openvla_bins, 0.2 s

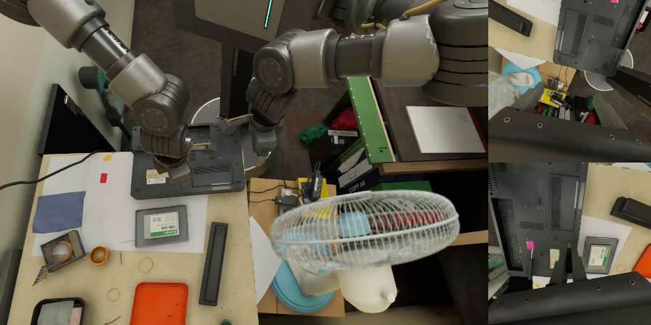R -171 29 692, -11 37 92, 41 86 -30, 10. L 30 -47 674, -10 37 92, -11 -93 36, 92. Base. Camera 1529, 10 -37 -92

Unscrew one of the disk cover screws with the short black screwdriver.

128 128 128 128 128 128 0 128 128 128 128 128 128 213 128 128 128
